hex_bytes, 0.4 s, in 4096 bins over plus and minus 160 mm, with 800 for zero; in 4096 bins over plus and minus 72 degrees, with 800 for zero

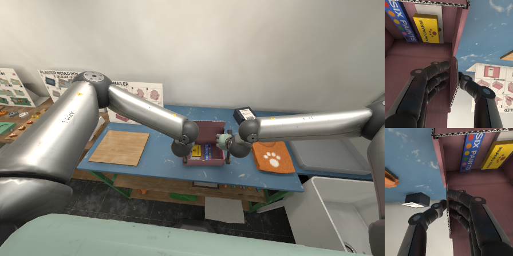R 163 563 406, -1 74 67, -100 -1 0, 0, tips 0 -11 144, 23 5 146, 0 6 146, -23 5 146. L -36 566 411, 1 74 67, -100 0 1, 11, tips 0 21 145, 23 -7 146, 0 -7 146, -23 -10 147. Base. Head 6 49. Camera 1539, 0 76 65, 100 0 0

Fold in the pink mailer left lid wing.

800800800800800800FFF8008008008008008008008008008008008008007FB7FF800800800F1B8007ED7FB80081B80280081B8058008327F9800800800800800
